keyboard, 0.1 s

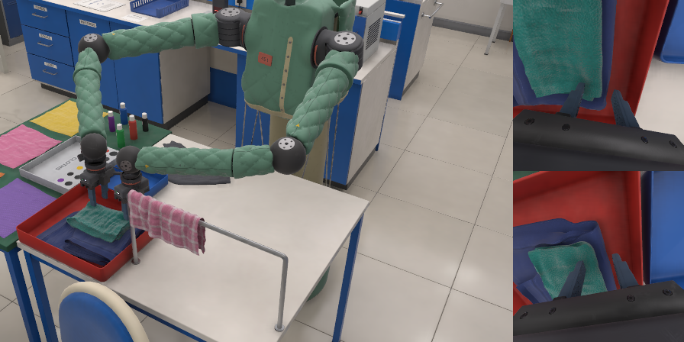R -502 1180 1551, -2 100 -5, 48 6 87, 46. L -371 1180 1479, -3 100 -5, 63 6 77, 46. Base. Camera 1242, 2 56 83, 100 -4 0

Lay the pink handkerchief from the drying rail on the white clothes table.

R> r5 L> r6
